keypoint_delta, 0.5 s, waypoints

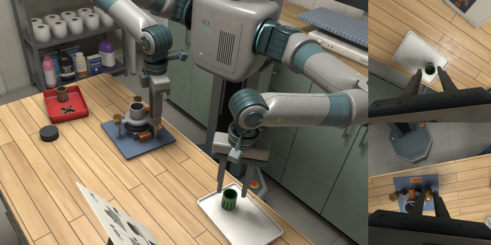R -53 677 887, 0 100 0, 35 0 -94, 26. L 162 701 623, 0 100 1, -98 0 20, 52. Camera 777, 3 62 79, 100 -5 0

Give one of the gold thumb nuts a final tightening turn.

R500500499524501476474501527 L500500500500500500500500500
